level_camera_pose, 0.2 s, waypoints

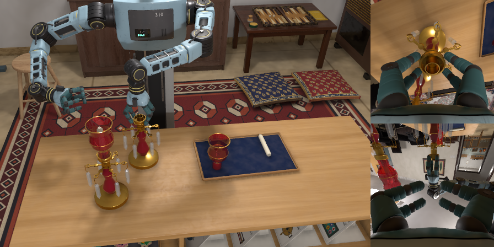R -404 861 1218, 95 1 -31, 31 0 95, 24, tips 19 -20 109, 19 20 109, -19 20 109, -19 -20 109. L -176 893 1152, 0 100 1, 99 0 -17, 43, tips 19 30 131, 19 -30 131, -19 -30 131, -19 29 131. Base. Camera 1118, 0 62 78, 100 -1 0
R399715554595501469531500595024t500500500i500500500m500500500r500500500 L456723538500600501599500483043t500500500i500500500m500500500r500500500 B500500500

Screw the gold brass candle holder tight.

R399715554595501469531500595023 L456723538500600501599500489043t500499500
